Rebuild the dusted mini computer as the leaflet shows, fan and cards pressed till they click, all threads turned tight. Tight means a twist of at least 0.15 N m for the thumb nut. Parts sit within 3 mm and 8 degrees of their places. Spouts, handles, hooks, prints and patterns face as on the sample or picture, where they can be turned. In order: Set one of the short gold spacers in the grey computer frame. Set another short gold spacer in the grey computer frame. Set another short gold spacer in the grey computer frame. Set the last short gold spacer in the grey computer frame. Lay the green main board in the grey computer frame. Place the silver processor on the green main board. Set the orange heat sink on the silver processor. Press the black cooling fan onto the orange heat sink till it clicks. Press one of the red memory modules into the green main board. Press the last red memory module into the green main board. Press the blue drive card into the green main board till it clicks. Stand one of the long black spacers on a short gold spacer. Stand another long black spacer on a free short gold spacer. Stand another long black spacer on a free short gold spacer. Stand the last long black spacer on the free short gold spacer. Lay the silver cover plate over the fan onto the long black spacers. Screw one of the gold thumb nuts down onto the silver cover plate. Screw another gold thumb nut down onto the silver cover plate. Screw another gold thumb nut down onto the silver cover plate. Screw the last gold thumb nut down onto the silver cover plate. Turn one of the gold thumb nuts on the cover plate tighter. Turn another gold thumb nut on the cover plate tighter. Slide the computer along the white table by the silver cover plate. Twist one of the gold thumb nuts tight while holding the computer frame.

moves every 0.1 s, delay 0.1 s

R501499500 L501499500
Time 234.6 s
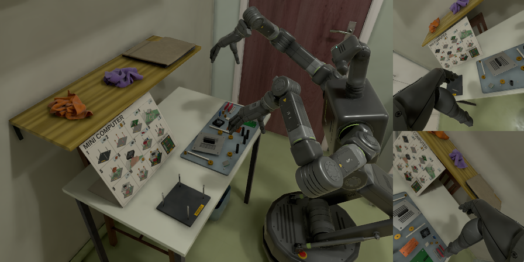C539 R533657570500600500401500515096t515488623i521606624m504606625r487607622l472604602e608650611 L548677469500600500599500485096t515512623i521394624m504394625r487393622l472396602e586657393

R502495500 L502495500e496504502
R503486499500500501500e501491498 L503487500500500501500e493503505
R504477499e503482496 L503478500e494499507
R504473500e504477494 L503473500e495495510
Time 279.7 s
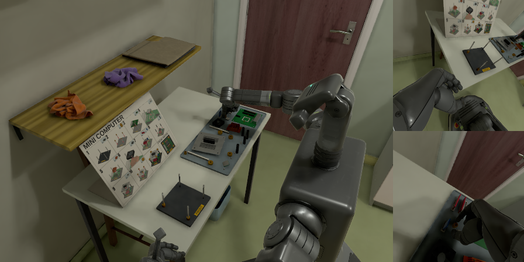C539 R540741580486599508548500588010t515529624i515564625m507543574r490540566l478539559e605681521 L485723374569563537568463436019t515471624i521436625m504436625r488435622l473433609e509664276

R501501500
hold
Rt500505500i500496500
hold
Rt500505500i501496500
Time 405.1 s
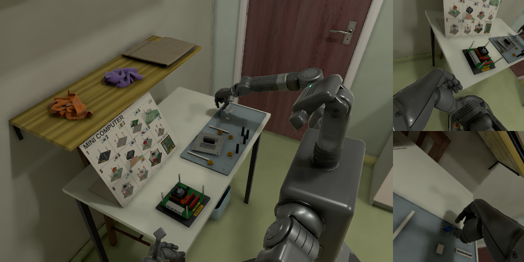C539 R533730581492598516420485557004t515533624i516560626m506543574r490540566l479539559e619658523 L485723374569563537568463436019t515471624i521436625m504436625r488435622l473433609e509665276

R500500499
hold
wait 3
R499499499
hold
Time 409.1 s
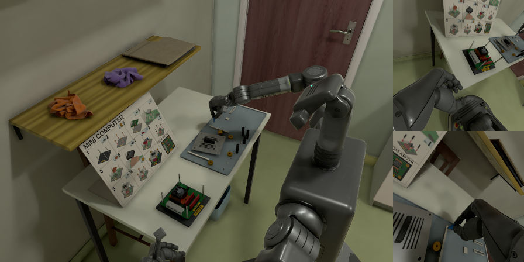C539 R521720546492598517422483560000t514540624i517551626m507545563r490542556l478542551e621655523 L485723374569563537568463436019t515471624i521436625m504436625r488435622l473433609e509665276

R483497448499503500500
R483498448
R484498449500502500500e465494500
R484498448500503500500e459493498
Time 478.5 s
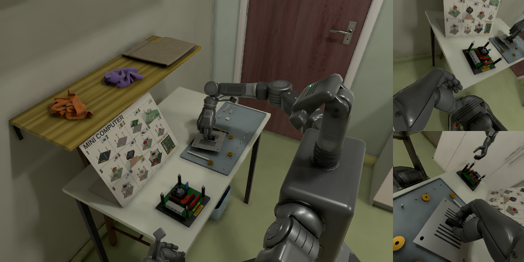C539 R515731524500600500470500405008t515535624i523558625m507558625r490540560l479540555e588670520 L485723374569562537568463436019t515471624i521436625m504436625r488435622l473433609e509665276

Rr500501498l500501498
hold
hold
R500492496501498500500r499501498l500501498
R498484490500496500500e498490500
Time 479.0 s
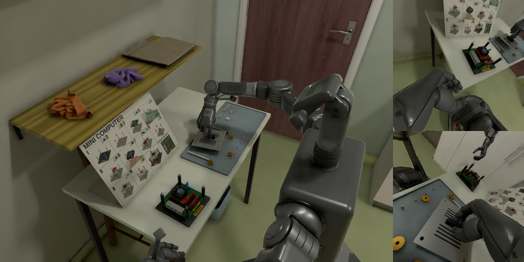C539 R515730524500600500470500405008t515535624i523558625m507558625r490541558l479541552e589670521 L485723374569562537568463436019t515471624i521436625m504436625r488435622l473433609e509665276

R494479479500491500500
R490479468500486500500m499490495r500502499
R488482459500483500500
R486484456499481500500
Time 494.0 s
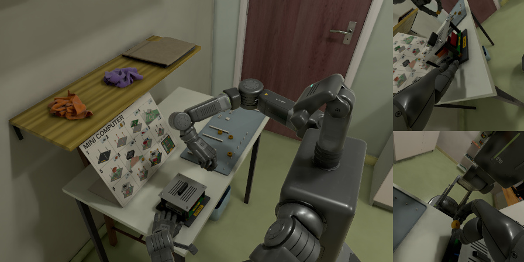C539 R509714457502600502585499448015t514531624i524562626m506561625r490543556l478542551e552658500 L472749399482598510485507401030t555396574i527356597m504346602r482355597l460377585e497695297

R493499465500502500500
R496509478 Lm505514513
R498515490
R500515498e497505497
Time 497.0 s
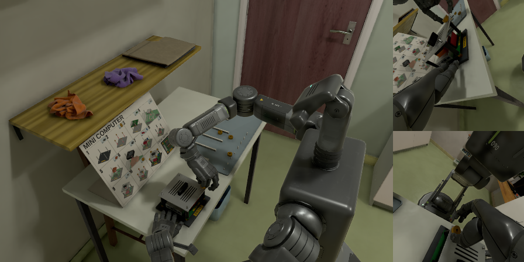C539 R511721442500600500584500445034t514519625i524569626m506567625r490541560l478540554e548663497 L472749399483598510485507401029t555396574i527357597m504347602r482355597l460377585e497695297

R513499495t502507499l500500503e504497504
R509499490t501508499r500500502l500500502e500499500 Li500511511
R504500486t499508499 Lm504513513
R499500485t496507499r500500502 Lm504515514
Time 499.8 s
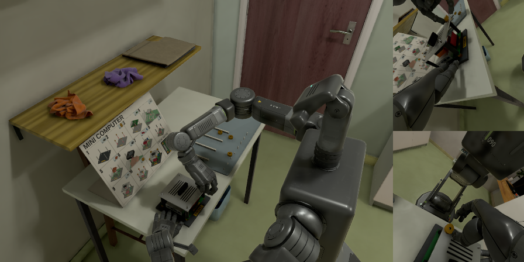C539 R508721437500600500584500445028t511526624i524569626m506569625r490541565l478539560e545663493 L472749399482598510485507401030t555396574i527357597m504347602r482355597l460377585e497695297

R502500510t505498501
Rt506500500
hold
Rt504503500
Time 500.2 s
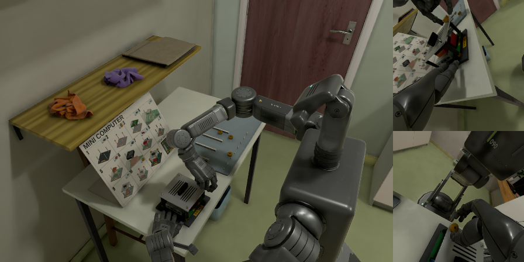C539 R508721440500600500584500445032t515521625i524569626m506569625r490541565l478539560e546663494 L472749399482598510485507401030t555396574i527357597m504347602r482355597l460377585e497695297

R501499501
R505499504t503505499
R510499506t502505499
R513500504t502506499
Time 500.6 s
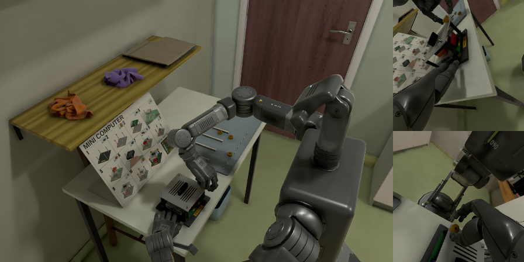C539 R509721441500600500584500445033t516521625i524569626m506569625r490541565l478539560e547663495 L472749399483598510485507401030t555396574i527357597m504346602r482355597l460377585e497695297

R514500500t501507499 Li500510510
R512500494t500507499e504497504
R509499490t498507499
R504499487
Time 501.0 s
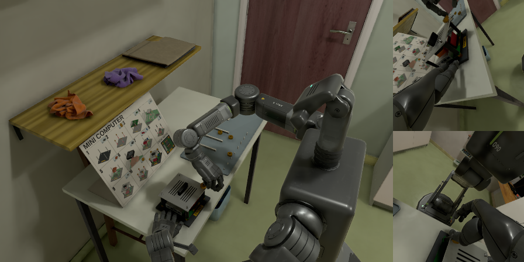C539 R515721440500600500584500445026t519528624i524569626m506569625r490541565l478539560e549662498 L472749399482598510485507401030t555396574i527357597m504347602r482355597l460377585e497695297

R498500487t497501499
R493500489t497498500
R490500492t498496501
R488500497t499495501
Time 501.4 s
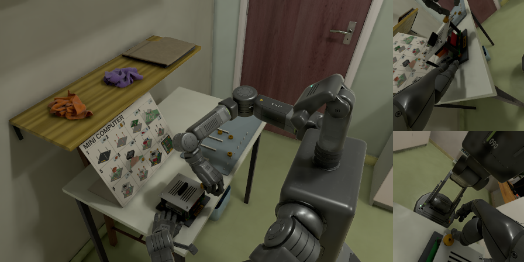C539 R513721435500600500584500445025t515529624i524569626m506569625r490541565l478539560e546663495 L472749399482598510485507401030t555396574i527357597m504347602r482355597l460377585e497695297

R487500502t499495501
R488500508t499494501
R491500512t500493501
R496500514t502493501
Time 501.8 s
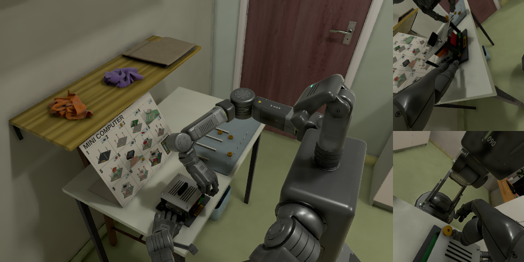C539 R508721437500600500584500445028t512526624i524569626m506569625r490541565l478539560e545663493 L472749399482598510485507401030t555396574i527356597m504346602r482355597l460377585e497695297

R502500515e505496507
R507500513t504498501
R510499509
R513500504t503503500 Lm504515513
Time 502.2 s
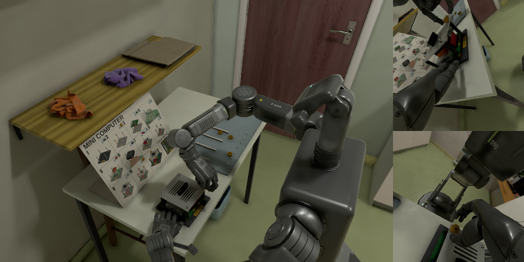C539 R510721442500600500584500445034t515520625i524569626m506569625r490541565l478539560e547662496 L472749399482598510485507401030t555396574i527356597m504346602r482355597l460377585e497695297

R512500501t501504499
R502500503t500506499
R490499506t499505499
R484500501
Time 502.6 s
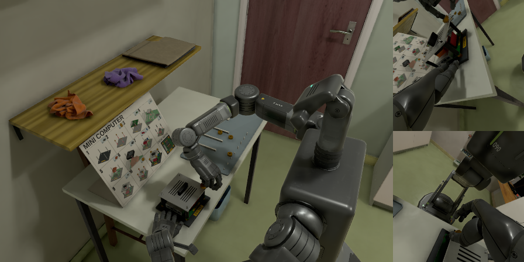C539 R512721443500600500584500445030t516523625i524569626m506569625r490541565l478539560e549663498 L472749399482598510485507401030t555396574i527356597m504347602r482355597l460377585e497695297

R484500494t499501500 Li501511510
R489500494 Lm505515514
hold
hold
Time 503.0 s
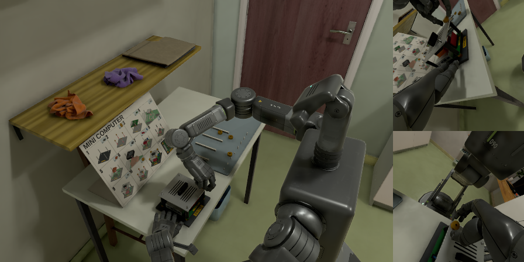C539 R506721441500600500584500445029t516525624i524569626m506569625r490541565l478539560e546663494 L472749399483598510485507401030t555396574i527357597m504347602r482355597l460377585e497695297

R501499501
Lm504515515
Li500511511
R500500500500501500500t500505500i500493500m500496501
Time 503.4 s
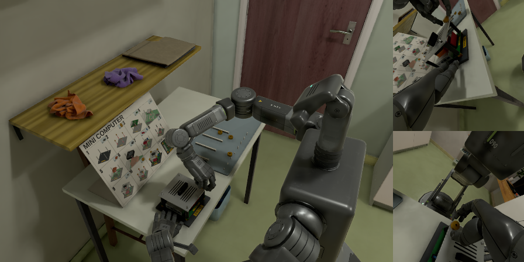C539 R507721441500600500584500445029t515525624i524569626m506569625r490541565l478539560e546663494 L472749399482598510485507401030t555396574i527357597m504346602r482355597l460377585e497695297

R500502500500503500500 Lm505514513
R501502501t500505500i500493499m500495500 Li501511510
R501501501500498500500t499500500i500493500m500494500
Ri500494500m500494500 Li500510510
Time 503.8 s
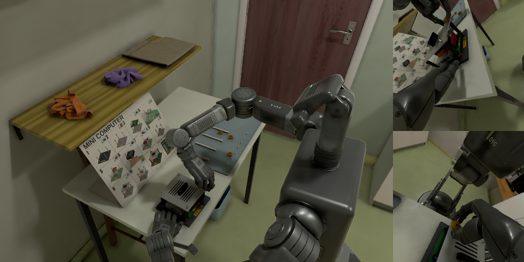C539 R507722442500600500582500443020t515528625i524562626m506564626r490541565l478539560e546664494 L472749399482598510485507401029t555396574i527357597m505347602r482355597l460377585e497695297

Ri499500500m500494500 Li500511510m504514513
R499500501500501500500t500503499i499496499m500498499e500497500
R499500501500502500500t501513496i498492497m500496497r500500499l501501499e501497501 Li500510510
R499500501500508500500t502521494i498487496m499492496r500500497l501500497e504499505 Li500511511
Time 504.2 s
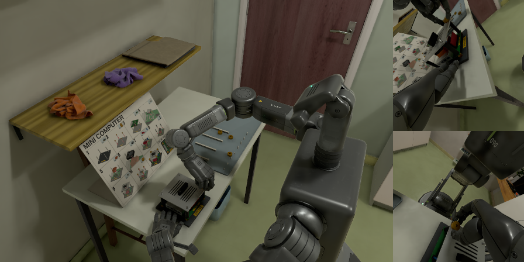C539 R507722441500600500583500444017t515528624i524560626m507561626r490541565l479539560e546663494 L472749399482598510485507401029t555396574i527357597m504347602r482355597l460377585e497695297

R500500500500517500500t503527491i497484494m499487494l501500497
R500500500500529501500r500500497l501500497 Li500510511m504515513
R500500500499541501500r500500497l501500497e526499526
R500500501499548500500
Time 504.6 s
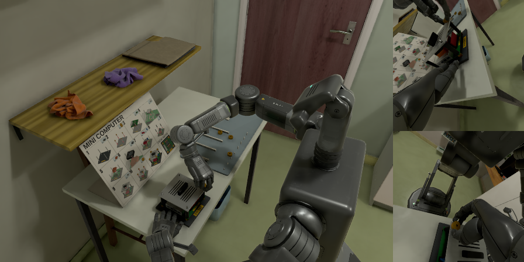C539 R507722441500600501560501420015t514529624i524559626m506559625r490541562l479539556e550664499 L472749399482598510485507401030t555396574i527357597m504347602r482355597l460377585e497695297

R499500501500550500500t503523492i498487495m499490495r500500497l500500498 Li500512511
R499500500500550500500t504525491i497486495m499489495l500500498e534489525 Li500513512
R499500501500551501500t504526490m499488494r500501497 Li501512511
R499500500499546501500l500501498e525474514 Li501509509
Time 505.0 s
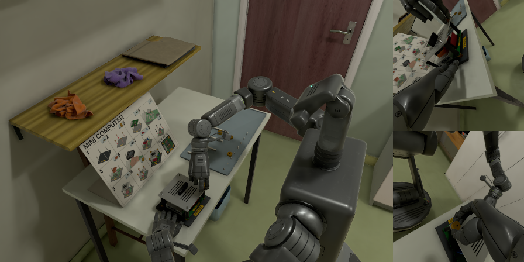C539 R507722441500600501482501402015t514530624i524559626m505560625r490541558l479539553e567659512 L472749399482598510485507401029t555396574i526357598m504348603r482355597l460377585e497695297

R499500500499538500500t504525491i497485494 Li501509508
R499500501500532500500e508470501
R499500501500529500500t503525491r499501499l500501499
R500500500500529500500e503490500
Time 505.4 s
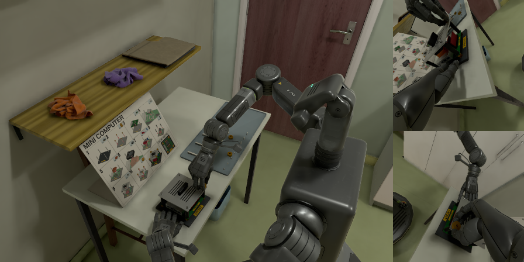C539 R507722441500600501440500420015t515530624i524559626m505560625r490541557l479540552e571650514 L472749399482598510485507401029t555396574i527357597m504347602r482355597l460377585e497695297

R500500500500529500500e504515504 Lm505515514
R499500501500530500500t503523492i498487495m500489495r500501499l500501500e504531506
R499500502500534500500t504525491i498487495m500487494
R499500501500539500500 Li501510510m504515514
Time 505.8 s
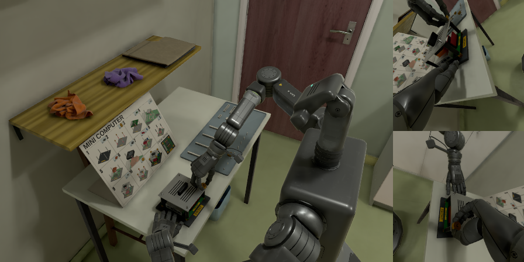C539 R507722441500600500412500452014t514530624i524558626m505561625r490542556l478541551e573653515 L472749399482598509485507401030t555396574i527357597m505347602r482355597l460377585e497695297

R499500501500545500500i497486495
R500500501500548500500
R500500501500548500500
R500500501500540499500e468508477
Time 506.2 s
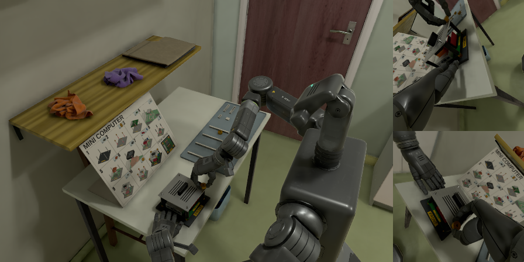C539 R506722441499600500401499516014t514530624i524558626m505561625r490543556l478542551e565661511 L472749399482598509485507401030t555396574i527357597m505347602r482355597l460377585e497695297

R500500501501529499500
R500499501501515499500 Li501510510
hold
hold
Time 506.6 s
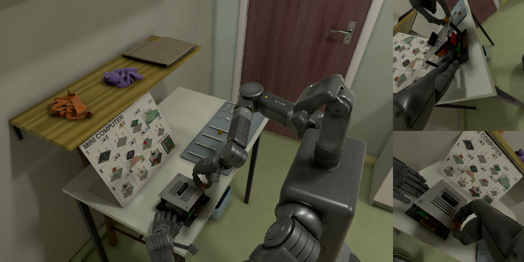C539 R506722441500600500413500549014t514530624i524558626m505561625r490543556l478542551e555664503 L472749399482598510485507401030t555396574i527356596m505346602r482355597l460377585e497695297

R501500501t503521493i497488495m500488495
R501500501500499500500t501509498i499495498m500495498
R501500501500498500500t500499500i500501500m500501500
R501500501500495500500t500499500i500501500
R501499500500487500500t500499500i500501500m500501500
